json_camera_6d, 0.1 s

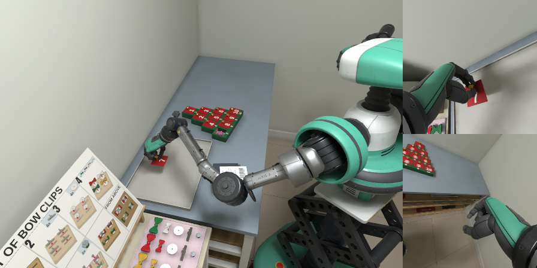R 666 -302 1262, 1 77 64, -57 -52 63, 10, tips 15 29 124, 15 65 126, 6 44 74, -10 40 66, -22 39 59. L -193 98 1160, 1 76 65, 100 3 -6, 8, tips 15 -35 124, 23 -58 125, 6 -58 126, -10 -43 56, -22 -42 51. Base. Camera 928, 0 -77 -64
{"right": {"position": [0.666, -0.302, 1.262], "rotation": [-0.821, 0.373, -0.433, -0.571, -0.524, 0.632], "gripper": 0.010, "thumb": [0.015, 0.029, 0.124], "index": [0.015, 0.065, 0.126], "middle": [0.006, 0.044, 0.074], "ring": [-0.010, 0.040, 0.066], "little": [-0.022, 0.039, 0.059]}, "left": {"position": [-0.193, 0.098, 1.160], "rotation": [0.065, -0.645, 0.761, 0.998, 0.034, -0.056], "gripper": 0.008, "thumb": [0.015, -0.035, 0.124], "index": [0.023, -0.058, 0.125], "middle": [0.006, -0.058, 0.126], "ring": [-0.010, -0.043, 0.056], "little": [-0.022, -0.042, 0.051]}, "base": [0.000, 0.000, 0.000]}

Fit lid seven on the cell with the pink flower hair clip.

{"right": {"position": [0.666, -0.302, 1.262], "rotation": [-0.821, 0.372, -0.433, -0.571, -0.524, 0.632], "gripper": 0.011, "thumb": [0.015, 0.029, 0.124], "index": [0.015, 0.065, 0.126], "middle": [0.006, 0.044, 0.074], "ring": [-0.010, 0.040, 0.066], "little": [-0.021, 0.040, 0.059]}, "left": {"position": [-0.152, 0.074, 1.190], "rotation": [0.091, -0.644, 0.760, 0.996, 0.051, -0.077], "gripper": 0.000, "thumb": [0.015, -0.045, 0.121], "index": [0.023, -0.054, 0.124], "middle": [0.006, -0.052, 0.123], "ring": [-0.010, -0.043, 0.056], "little": [-0.022, -0.042, 0.050]}, "base": [0.000, 0.000, 0.000]}
